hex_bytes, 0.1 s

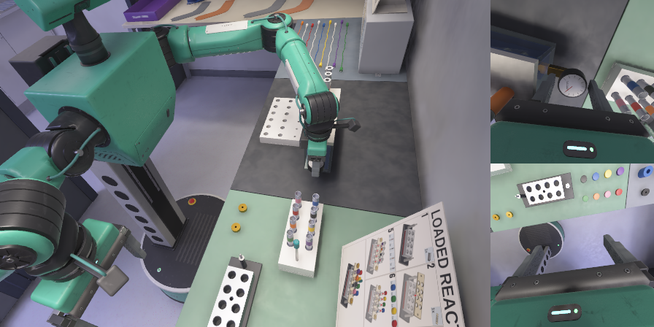R -268 427 148, 0 100 0, -28 0 -96, 110. L 117 650 559, -1 100 0, -21 0 -98, 61. Base. Camera 748, -11 74 67, 99 15 0

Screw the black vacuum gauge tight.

800800800800800800000800800800800800800665800800800
